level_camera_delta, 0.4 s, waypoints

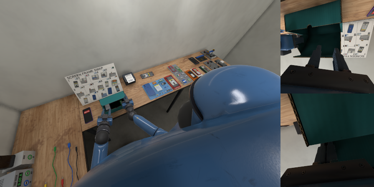R -147 734 459, -39 14 91, -92 -4 -38, 6. L -260 680 285, -18 40 90, -97 -23 -10, 35. Base. Camera 835, 0 83 55, 100 0 0

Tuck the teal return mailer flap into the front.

R500500500499500500498 L505465505477525511508 B500500500
